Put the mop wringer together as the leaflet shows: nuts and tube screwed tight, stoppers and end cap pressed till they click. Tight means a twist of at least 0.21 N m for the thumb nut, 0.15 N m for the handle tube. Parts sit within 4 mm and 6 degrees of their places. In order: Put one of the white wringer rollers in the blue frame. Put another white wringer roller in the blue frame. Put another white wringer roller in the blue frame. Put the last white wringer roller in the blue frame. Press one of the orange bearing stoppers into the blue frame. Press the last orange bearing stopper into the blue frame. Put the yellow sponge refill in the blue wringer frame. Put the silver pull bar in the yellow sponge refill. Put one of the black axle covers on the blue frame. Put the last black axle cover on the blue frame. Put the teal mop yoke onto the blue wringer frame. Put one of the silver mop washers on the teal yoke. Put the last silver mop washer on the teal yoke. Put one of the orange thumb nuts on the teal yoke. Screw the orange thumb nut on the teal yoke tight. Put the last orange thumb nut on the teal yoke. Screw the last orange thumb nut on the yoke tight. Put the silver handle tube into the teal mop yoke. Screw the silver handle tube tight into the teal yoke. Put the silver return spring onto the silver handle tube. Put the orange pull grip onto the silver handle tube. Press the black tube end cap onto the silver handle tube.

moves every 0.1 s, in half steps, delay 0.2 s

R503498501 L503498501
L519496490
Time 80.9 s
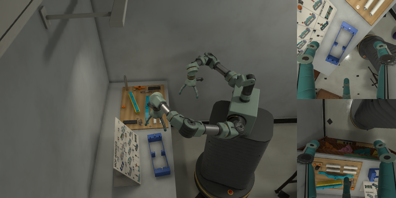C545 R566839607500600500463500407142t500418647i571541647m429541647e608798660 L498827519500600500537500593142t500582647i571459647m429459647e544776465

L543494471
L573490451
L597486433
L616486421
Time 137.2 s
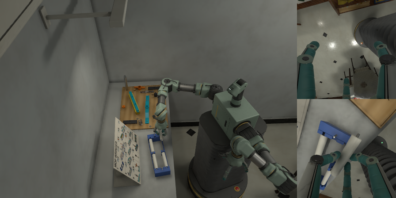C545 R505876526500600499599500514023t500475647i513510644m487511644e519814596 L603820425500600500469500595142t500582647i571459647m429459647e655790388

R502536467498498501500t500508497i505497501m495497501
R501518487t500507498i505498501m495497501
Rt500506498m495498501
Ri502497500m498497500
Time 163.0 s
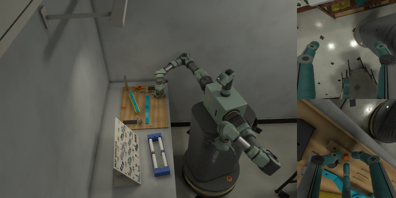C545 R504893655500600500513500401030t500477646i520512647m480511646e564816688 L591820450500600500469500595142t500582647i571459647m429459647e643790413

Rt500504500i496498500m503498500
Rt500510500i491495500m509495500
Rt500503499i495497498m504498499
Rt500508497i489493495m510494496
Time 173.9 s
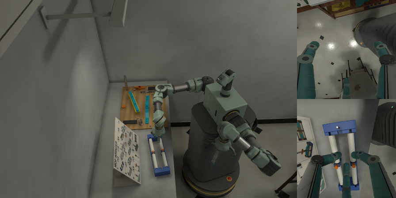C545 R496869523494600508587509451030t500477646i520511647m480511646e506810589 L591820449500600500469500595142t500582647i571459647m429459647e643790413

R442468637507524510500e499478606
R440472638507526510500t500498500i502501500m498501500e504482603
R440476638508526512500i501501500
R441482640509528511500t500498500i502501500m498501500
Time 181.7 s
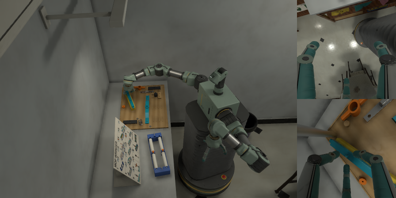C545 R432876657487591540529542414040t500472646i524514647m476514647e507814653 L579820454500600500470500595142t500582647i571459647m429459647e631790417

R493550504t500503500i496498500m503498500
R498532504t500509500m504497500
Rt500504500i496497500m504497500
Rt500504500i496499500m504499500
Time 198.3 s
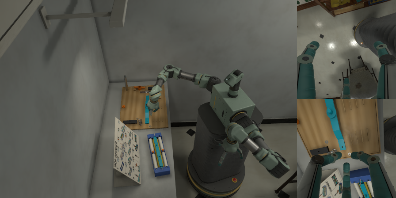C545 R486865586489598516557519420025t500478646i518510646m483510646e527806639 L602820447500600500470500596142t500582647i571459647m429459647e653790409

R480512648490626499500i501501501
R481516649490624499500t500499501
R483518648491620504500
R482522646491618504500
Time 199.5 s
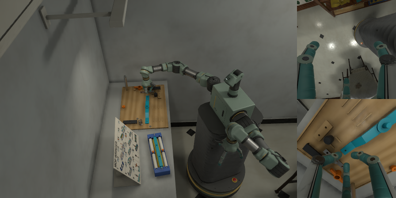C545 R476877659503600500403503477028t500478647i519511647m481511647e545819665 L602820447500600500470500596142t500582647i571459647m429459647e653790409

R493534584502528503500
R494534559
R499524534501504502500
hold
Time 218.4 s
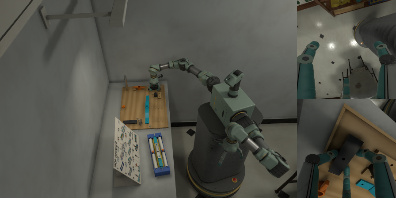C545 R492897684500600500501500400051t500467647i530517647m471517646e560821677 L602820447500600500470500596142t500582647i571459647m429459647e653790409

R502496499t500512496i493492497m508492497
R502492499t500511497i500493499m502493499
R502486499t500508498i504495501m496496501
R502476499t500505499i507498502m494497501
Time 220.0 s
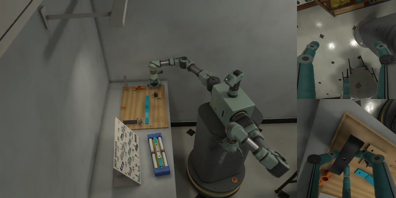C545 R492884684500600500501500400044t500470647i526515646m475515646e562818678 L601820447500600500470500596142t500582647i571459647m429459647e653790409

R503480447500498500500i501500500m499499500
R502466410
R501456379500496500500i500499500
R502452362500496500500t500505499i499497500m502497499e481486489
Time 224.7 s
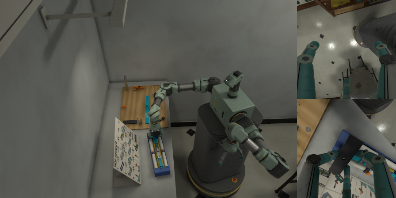C545 R492876531499600499517500402048t500468647i528517647m474517647e518819597 L602820447500600500470500596142t500582647i571459647m429459647e653790409

R499510517
R499510510
R501510504500500500500
R501508502
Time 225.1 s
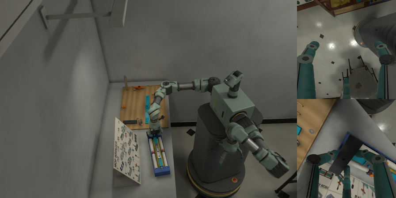C545 R491877535499600498518498402048t500468647i528517647m474517647e518821602 L602820447500600500470500596142t500582647i571459647m429459647e653790409

hold
hold
hold
R502504503
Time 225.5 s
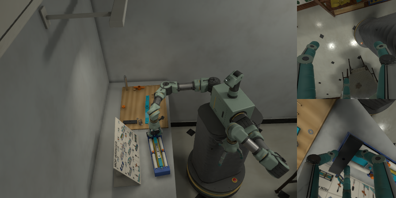C545 R491879535499600498518498402048t500468647i528517647m474517647e518821602 L602820447500600500470500596142t500582647i571459647m429459647e653791409

R502512503
R501520502
R501522502
R501522502
R502520503
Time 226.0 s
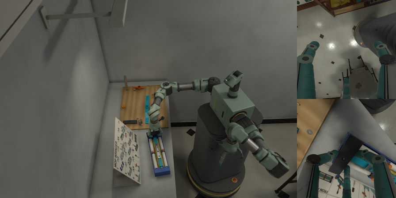C545 R491881535499600498518498402048t500468647i528517647m474517647e518823602 L602820447500600500470500596142t500582647i571459647m429459647e653791409

hold
hold
hold
R501498502
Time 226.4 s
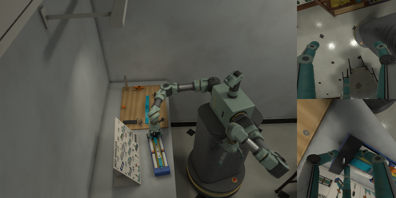C545 R491885535499600498518498402048t500468647i528517647m474517647e519825602 L602820447500600500470500596142t500582647i571459647m429459647e653791409

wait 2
Rt500502500i500499500m500499500
Rt500501500i500501500m499500500
R502496503t500498500i501501500m499501500
Rt500497500i503501500m497502500
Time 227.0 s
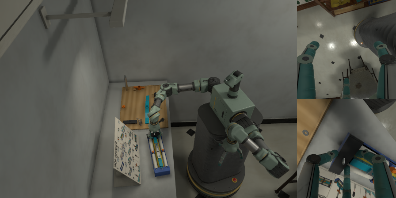C545 R491885535499600498518498402048t500468647i528517647m474517647e519825602 L602820447500600500470500596142t500582647i571459647m429459647e653791409

Rt500496500i504502500m496502500
Rt500495500i504502500m495502500
Rt500497499i503501500m496501500
Ri502500500
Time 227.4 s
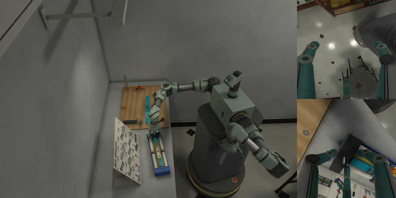C545 R491885535499600498518498402055t500464648i530519647m471519647e519825602 L602820447500600500470500596142t500582647i571459647m429459647e653791409

hold
Rm499499500
R501496502
R501492502
R501484502
R501472502
R501452502
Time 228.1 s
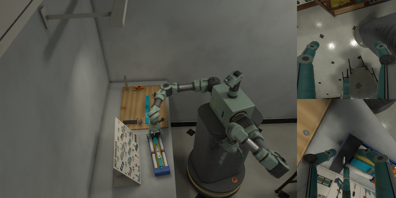C545 R491884535499600498518498402060t500462647i533519647m467519647e518825602 L602820447500600500470500596142t500582647i571459647m429459647e653791409

R502428503
R502414503
R502412503
R502430503
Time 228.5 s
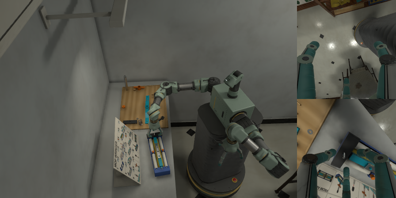C545 R491876535499600498518498402060t500462647i533519647m467519647e518818602 L602820447500600500470500596142t500582647i571459647m429459647e653791409

R501458502
hold
hold
hold
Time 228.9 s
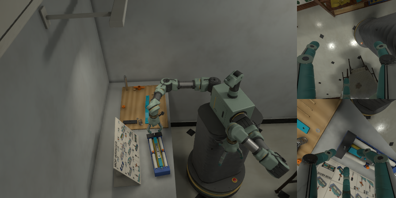C545 R491866536499600498518498402060t500462647i533519647m467519647e518813602 L602820447500600500470500596142t500582647i571459647m429459647e653791409

hold
B506503500
B517507501
R499500498 B528512501
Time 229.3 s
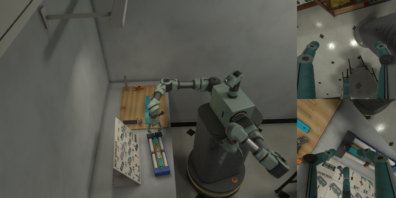C545 R491865535499600498518498402060t500462647i533519647m467519647e518812602 L602820447500600500470500596142t500582647i571459647m429459647e653791409

B537516501
B544519502
B548520502
B548520502
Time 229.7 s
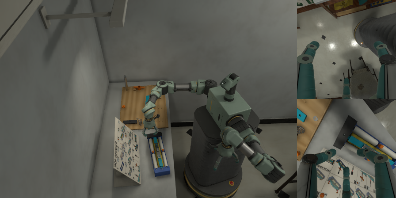C545 R480865526499600498518498402060t500462647i533519647m467519647e509813593 L591820438500600500470500595142t500582647i571459647m429459647e644790402

B545519502
B539517502
B530513501
B520508500
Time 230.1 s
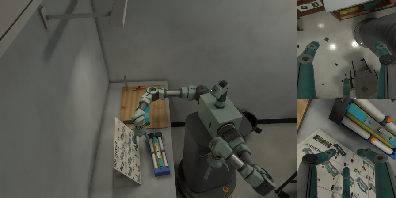C545 R462865509499600498519498402060t500462647i533519647m467519647e489812576 L573820421500600500469500595142t500582647i571459647m429459647e626791385

hold
hold
hold
hold
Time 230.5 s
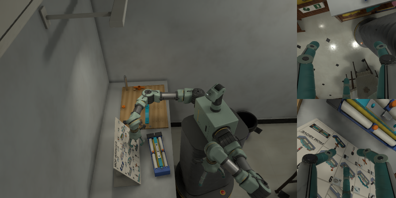C545 R458865506499600498519498402060t500462647i533519647m467519647e484812573 L569820418500600500469500595142t500582647i571459647m429459647e621790381

hold
hold
hold
hold
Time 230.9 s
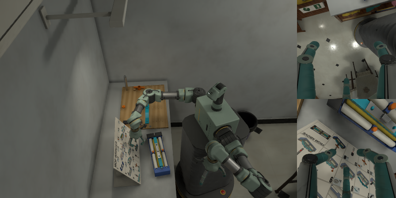C545 R458865505499600498519498402060t500462647i533519647m467519647e484812572 L569820418500600500469500595142t500582647i571459647m429459647e621791381

hold
R499492520
R493486536 L501498502
R487482552
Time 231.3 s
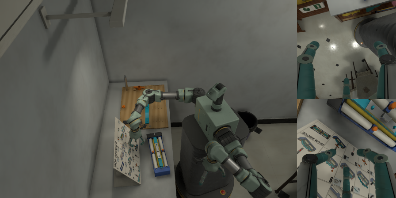C545 R458865506499600498519498402060t500462647i533519647m467519647e484812573 L570820418500600500469500595142t500582647i571459647m429459647e621790381

R485478565
R482476574
R480474583i501500500m500501500
R480476585
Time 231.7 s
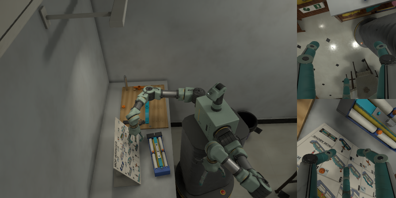C545 R455862516499600498519498402060t500462647i533519647m467519647e485810581 L569820418500600500469500595142t500582647i571459647m429459647e621791381

R481480587500498500500t500499500m499501500
R479484588500484500500
R479488591500466500500t500499500i501501500
R479494591502442499500t500499500m499500500
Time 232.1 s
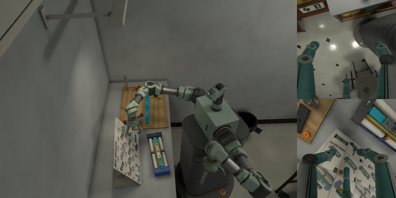C545 R452859530499600497522498402062t500461647i533519647m467520647e487808593 L570820418500600500469500595142t500582647i571459647m429459647e621791381

R478500589502426499500t500499500i501501500m499501500
R479506588503410501500t500499500
R479514588500400500500t500499500i501500500m499501500
R480520585501390502500
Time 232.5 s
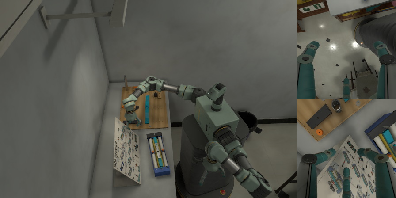C545 R448859545500600498557498418064t500460647i534520647m466520647e490805602 L569820418500600500469500595142t500582647i571459647m429459647e621791381

R480526585500384500500
R480530583501378502500
R480532583501374502500
R483538579501370502500
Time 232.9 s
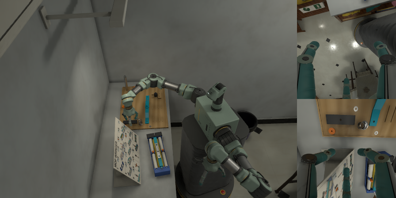C545 R444863559501600499595498470065t500460647i535520647m465521647e494805610 L569820418500600500469500595142t500582647i571459647m429459647e621791381

R483542579501370502500
R484546573501372502500
R485548568501374502500
R487550557499380503500
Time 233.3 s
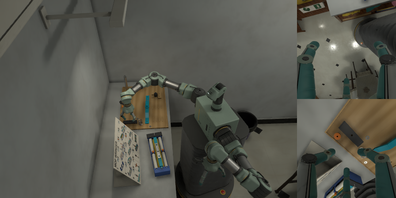C545 R441870572501600500590499544065t500460647i535520647m465521647e496806616 L569820418500600500469500595142t500582647i571459647m429459647e621791381

R490550547498384501500
R494550535500392500500
R497548524500402500500
R498542516500414500500
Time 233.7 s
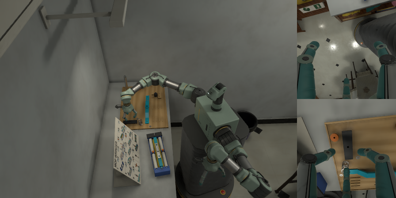C545 R439879581501600500542500591065t500460647i535520647m465521647e497809618 L569820418500600500469500595142t500582647i571459647m429459647e621791381

R500536507498428501500
R502522503499452503500
R503510501499474503500
hold
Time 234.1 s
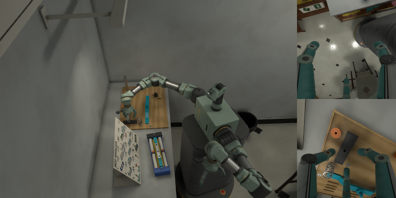C545 R438886583500600500499500600065t500460647i535520647m465521647e497812618 L569820418500600500469500595142t500582647i571459647m429459647e621791381

R503498501500498500500
hold
hold
hold
hold
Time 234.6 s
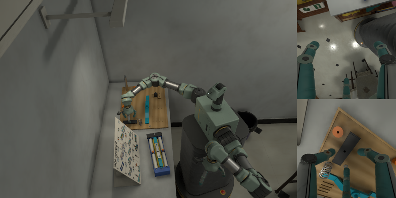C545 R438887583500600500495500600065t500460647i535520647m465521647e497812619 L569820418500600500469500595142t500582647i571459647m429459647e621791381

hold
hold
hold
R502498499
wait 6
R502520503500504500500
R502542506500506500500
R502554506500506500500
R499548503
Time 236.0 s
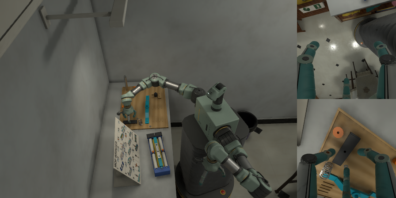C545 R438887583500600500495500600065t500460647i535520647m465521647e497813618 L569820418500600500469500595142t500582647i571459647m429459647e621791381

R501532502498502501500
hold
hold
R503498501500500500500t500504500i496498500m504497500
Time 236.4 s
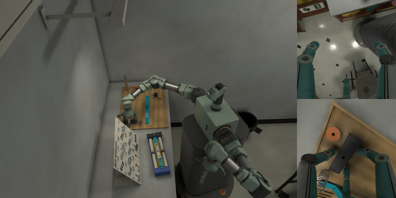C545 R438896583500600500498500600065t500460647i535520647m465521647e497818618 L569820418500600500469500595142t500582647i571459647m429459647e621791381

Rt500505500
Rt500505500i495498500m504497500
Rt500505500i495497500m505497500
Rt500505500m505497500
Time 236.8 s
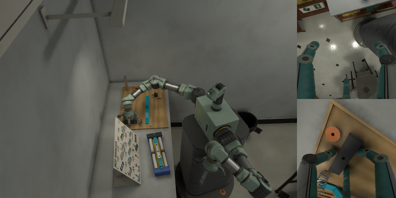C545 R438896583500600500498500600058t500463647i532518647m468519647e497818618 L569820418500600500469500595142t500582647i571459647m429459647e621791381

Rt500502499i497498499m503498499
Rt500506498i492495497m508495497
Rt500510497i487492495m513492495
Rt500511497i488492496m513492496
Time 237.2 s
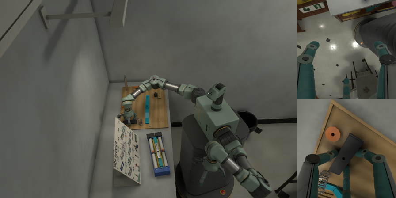C545 R438896583500600500498500600051t500467647i529517647m471517647e497818618 L569820418500600500469500595142t500582647i571459647m429459647e621791381

Rt500513496m508493497
Ri496493499m504493499
R503492501t500510497i499494499m500494499
R503486501t500509498i502494500m498494500
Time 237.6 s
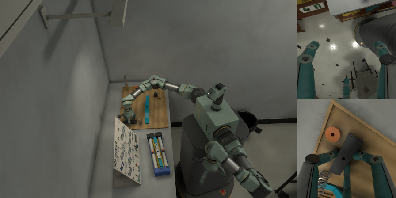C545 R438897583500600500498500600038t500468646i520514644m480514644e497818618 L569820418500600500469500595142t500582647i571459647m429459647e621791381

R503478501t500507498i504495500m496495500
R501470502t500506499i505497501m495496501
R501460502t500506499i505498501m495498501
R501454502
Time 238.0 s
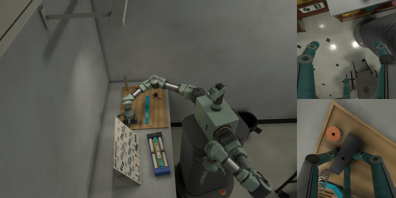C545 R438895583500600500498500600040t500467647i521514645m479514645e497817618 L569820418500600500469500595142t500582647i571459647m429459647e621791381

R503450501t500505499
R503450501i502498500m498498500
R503464501t500503499i502499500m499499500
Rt500502499i502500500m499500500
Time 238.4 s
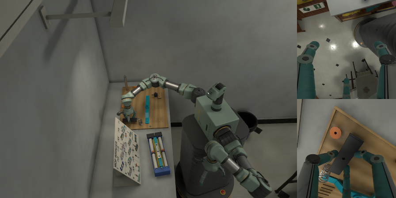C545 R438888583500600500499500600044t500468647i525515646m475515646e497813619 L569820418500600500469500595142t500582647i571459647m429459647e621791381

hold
Rt500504499i500499500m500498500
R502496499t500507498i496496498m503496498
Rt500509497i493494497m507494497
